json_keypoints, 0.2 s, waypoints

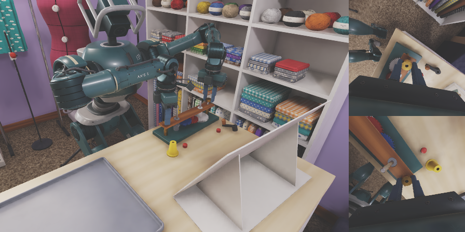R 394 -66 89, 1 0 -100, 84 -55 1, 25. L 427 190 96, 1 -2 -100, 99 17 1, 25. Base. Camera 843 -606 520, -52 69 -51, 78 62 4
{"right": {"points": [393.3, -65.8, 208.8, 375.4, -53.4, 88.7, 413.1, -78.0, 89.0]}, "left": {"points": [425.7, 192.4, 216.4, 449.0, 193.5, 96.5, 404.7, 186.0, 96.3]}, "base": [0.0, 0.0, 0.000]}

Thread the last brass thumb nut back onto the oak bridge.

{"right": {"points": [393.8, -65.4, 206.8, 385.8, -60.1, 86.8, 402.8, -71.2, 86.9]}, "left": {"points": [427.0, 192.0, 207.4, 436.9, 191.5, 87.4, 417.0, 188.1, 87.4]}, "base": [0.0, -0.1, 0.000]}
